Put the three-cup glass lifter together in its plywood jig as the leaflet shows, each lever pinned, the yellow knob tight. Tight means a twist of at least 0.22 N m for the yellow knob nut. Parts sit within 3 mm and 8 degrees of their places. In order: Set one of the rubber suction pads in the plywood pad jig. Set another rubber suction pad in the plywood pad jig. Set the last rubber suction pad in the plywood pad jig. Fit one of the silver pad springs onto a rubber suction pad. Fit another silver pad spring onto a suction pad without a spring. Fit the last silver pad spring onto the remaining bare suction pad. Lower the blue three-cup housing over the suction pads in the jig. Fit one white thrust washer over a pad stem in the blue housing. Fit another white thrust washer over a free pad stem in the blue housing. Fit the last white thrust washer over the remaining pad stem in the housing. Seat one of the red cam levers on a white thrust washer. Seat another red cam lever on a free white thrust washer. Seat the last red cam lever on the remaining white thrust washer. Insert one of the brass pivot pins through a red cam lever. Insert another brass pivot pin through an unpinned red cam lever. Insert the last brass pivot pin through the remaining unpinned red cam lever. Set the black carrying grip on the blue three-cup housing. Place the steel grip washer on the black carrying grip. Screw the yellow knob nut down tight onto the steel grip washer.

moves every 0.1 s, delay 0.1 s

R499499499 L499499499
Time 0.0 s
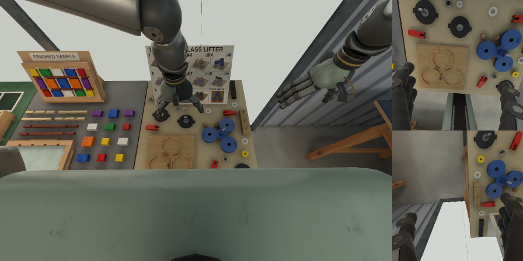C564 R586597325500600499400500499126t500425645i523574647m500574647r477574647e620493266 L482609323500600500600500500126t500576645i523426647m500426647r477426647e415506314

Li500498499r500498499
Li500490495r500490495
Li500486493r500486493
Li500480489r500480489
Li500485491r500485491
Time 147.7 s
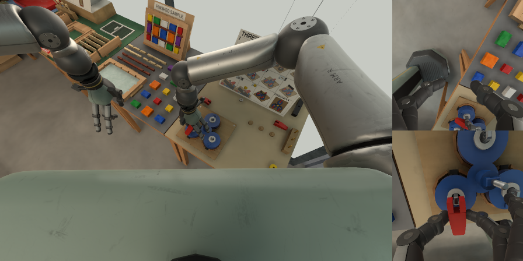C564 R492656330504600498583495444020t500480644i523578645m500518646r477577645e553550326 L419622332500600500522500598039t500529645i523398629m500473646r477398629e368523286

R501505498
R501505499
R501505499
R501505498
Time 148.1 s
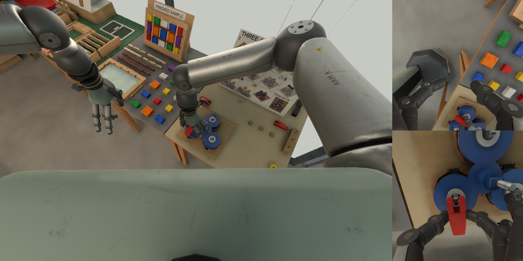C564 R491658329504600498583496444020t500480644i523578645m500518646r477577645e553552326 L419622332500600500522500598039t500529645i523398629m500473646r477398629e368523286

R501504499
R501504500
R502505500
R502505500
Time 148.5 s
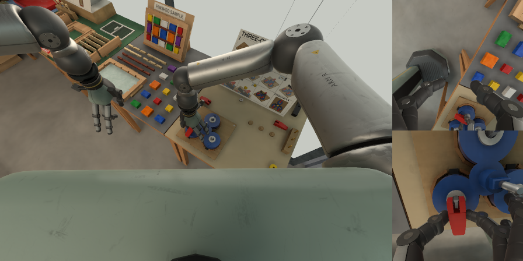C564 R491661329504600497583496445020t500480644i523578645m500518646r477577645e553553326 L419622332500600500522500598039t500529645i523398629m500473646r477398629e368523286

R501504500
R501504499
R501503499
hold
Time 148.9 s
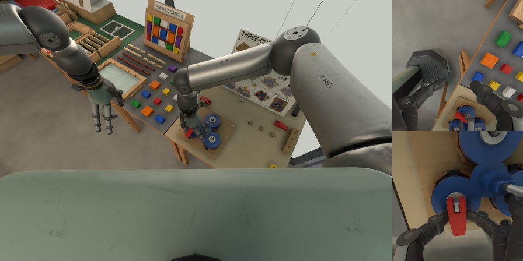C564 R491663330503600498583496444020t500480644i523578645m500518646r477577645e553555326 L419622332500600500522500598039t500529645i523398629m500473646r477398629e368523286

R501499499
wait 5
Rt500508497m500488496
Rt500501500m500499500
Rt500499500m500501500
hold
Rt500499500
Rt500499500m500501500
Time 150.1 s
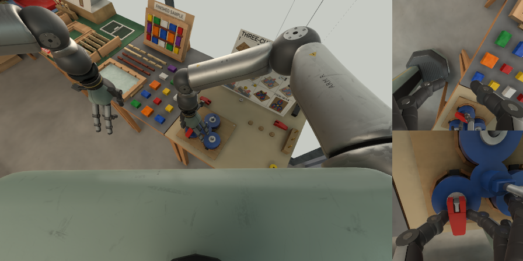C564 R491663329503600498583496445024t500478645i523578645m500520646r477577645e553555326 L419622332500600500522500598039t500529645i523398629m500473646r477398629e368523286

Rt500495500m500504500
Rm500505500
Ri500503499m500503500r500503499
Ri500512493m500502500r500513493
R502493498i500514492r500517491
